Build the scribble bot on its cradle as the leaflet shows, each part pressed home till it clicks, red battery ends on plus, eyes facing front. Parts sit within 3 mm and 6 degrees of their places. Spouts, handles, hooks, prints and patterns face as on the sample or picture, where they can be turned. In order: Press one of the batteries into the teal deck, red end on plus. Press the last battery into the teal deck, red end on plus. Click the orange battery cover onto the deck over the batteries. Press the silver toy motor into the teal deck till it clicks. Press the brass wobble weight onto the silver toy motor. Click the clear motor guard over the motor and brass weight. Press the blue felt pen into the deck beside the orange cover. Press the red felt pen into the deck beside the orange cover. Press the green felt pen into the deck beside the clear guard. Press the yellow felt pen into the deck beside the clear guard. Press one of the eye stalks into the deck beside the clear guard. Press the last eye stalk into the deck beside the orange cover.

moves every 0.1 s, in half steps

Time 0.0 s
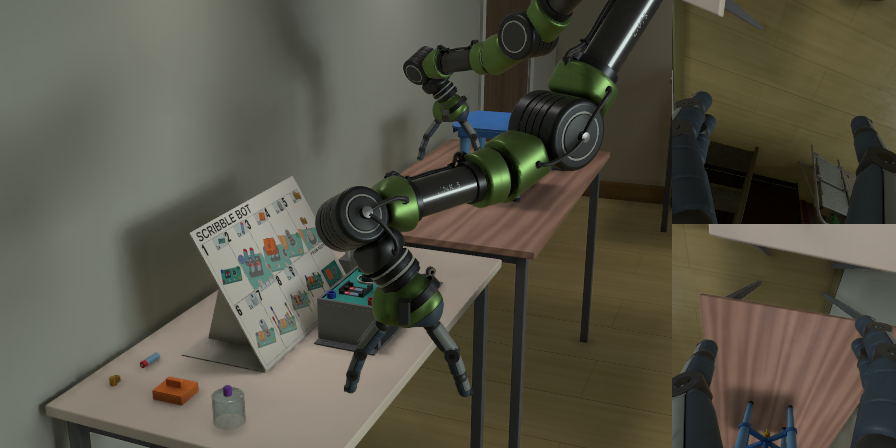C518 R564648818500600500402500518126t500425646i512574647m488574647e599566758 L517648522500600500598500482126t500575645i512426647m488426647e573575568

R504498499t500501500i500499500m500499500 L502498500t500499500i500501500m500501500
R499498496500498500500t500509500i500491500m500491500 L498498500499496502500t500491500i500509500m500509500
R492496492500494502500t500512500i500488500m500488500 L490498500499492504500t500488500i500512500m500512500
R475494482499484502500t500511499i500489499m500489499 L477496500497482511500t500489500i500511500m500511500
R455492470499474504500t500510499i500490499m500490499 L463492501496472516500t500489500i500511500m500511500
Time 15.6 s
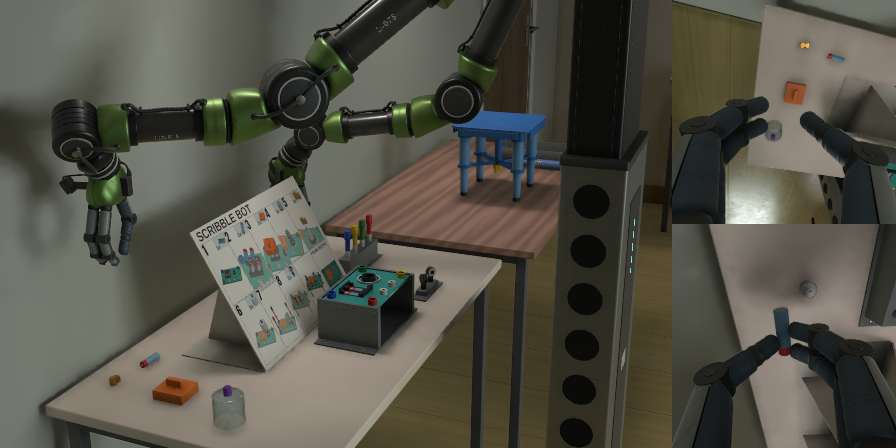C518 R463673771500600500592500460007t500488644i512512646m488512646e561596744 L400633614500600500531500595030t500524645i512477647m488477647e479568617

R503450501e492438502 L504448503e496436500
R503462501e492448502 L503462501e493444499
hold
hold
hold
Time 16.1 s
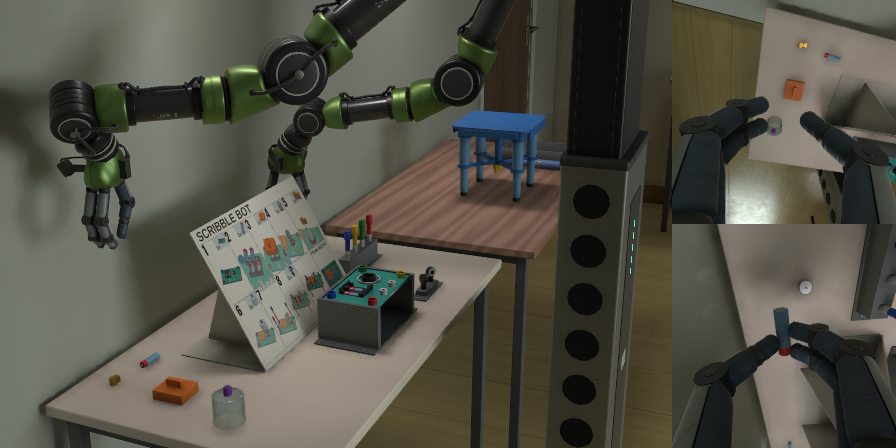C518 R463666771500600500592500460007t500488644i512512646m488512646e561588744 L400626614500600500531500595030t500524645i512477647m488477647e478559617

hold
R504488500498502501500
R509476495498506501500 L505494502
R523462483498516501500
R538450465500528500500
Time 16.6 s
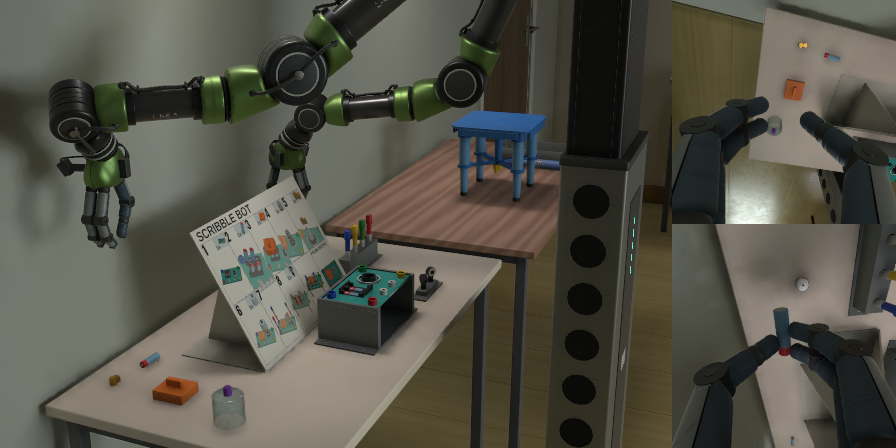C518 R464663770500600500590500456007t500488644i512512646m488512646e562588743 L400626614500600500531500595030t500524645i512477647m488477647e479559617

R564450442500538500500
R585452422500544500500
R599460407500544500500
R608468397500544500500
R610478394500542500500
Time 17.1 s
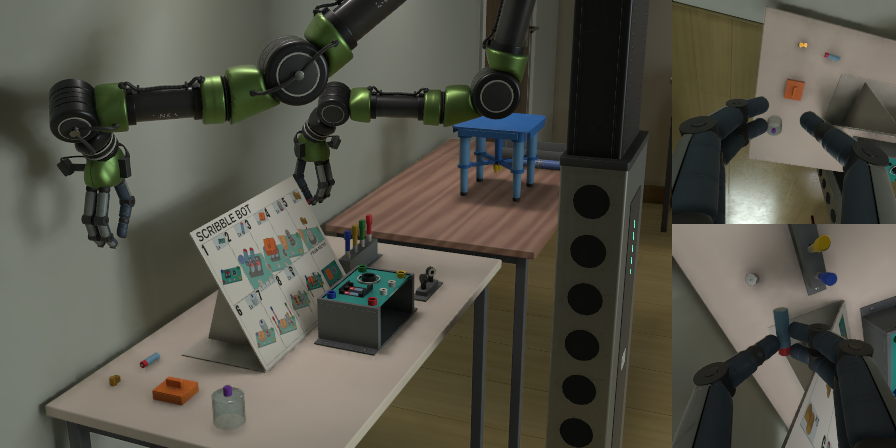C518 R481655753499600500574500433007t500488644i512512646m488512646e579593737 L400626614500600500531500595030t500524645i512477647m488477647e479559617

R610486389499540498500
R608492388499540498500
R605496383499538498500
R601500381499540498500
R596504376499540498500
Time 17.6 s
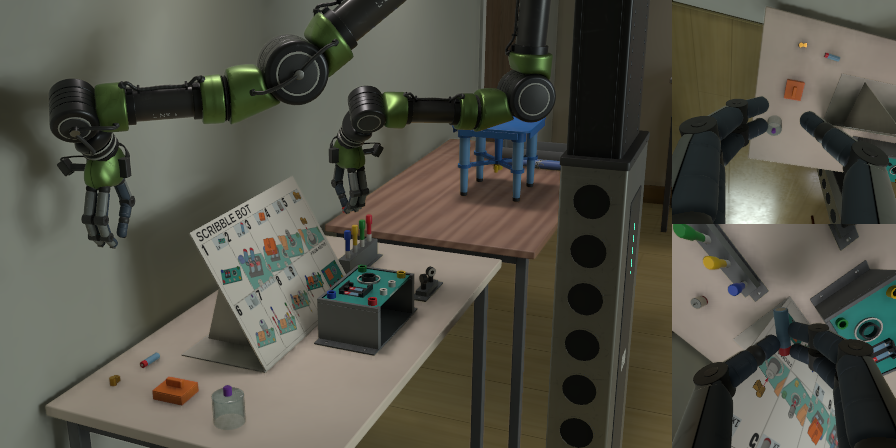C518 R501653731499600500553501415007t500488644i512512646m488512646e594595735 L400626614500600500531500595030t500524645i512477647m488477647e479559617

R590510373499544498500
R579516370499546498500
R563522370497548499500 L503498501
R545526375497550499500
R522530385499552498500
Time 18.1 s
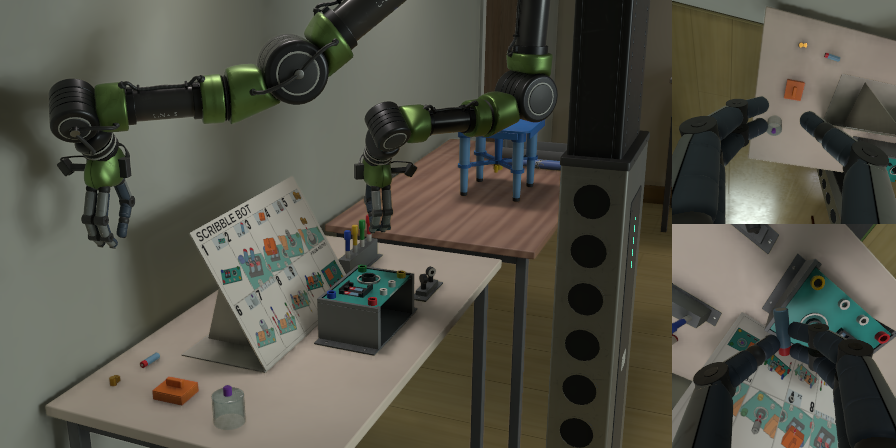C518 R514657706499600500524500403007t500488644i512512646m488512646e594595734 L400626614500600500531500595030t500524645i512477647m488477647e478559617

R501534394499552498500
R482536409498554496500
R468538422497554499500
R458538436497554499500
R453538448497552499500
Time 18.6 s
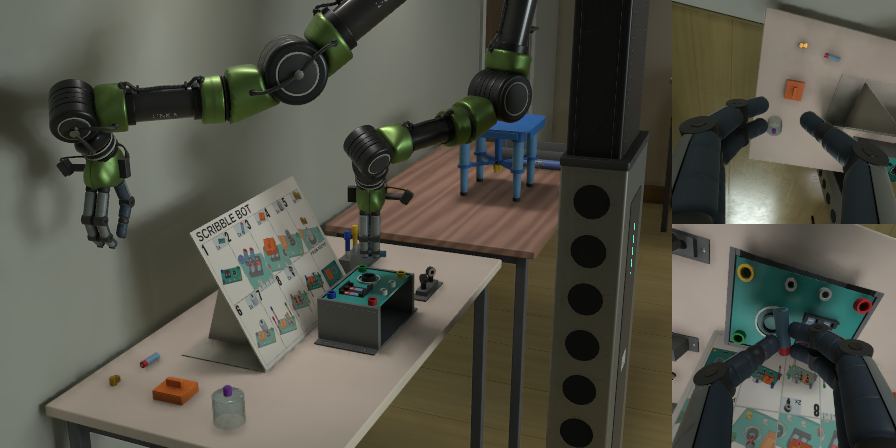C518 R509665690499600500488500401007t500488644i512512646m488512646e579592722 L400626614500600500531500595030t500524645i512477647m488477647e478559617

R455538459499552498500
R460536469499550498500
R471532480500542500500
R482526487500532500500
R492518493498520501500
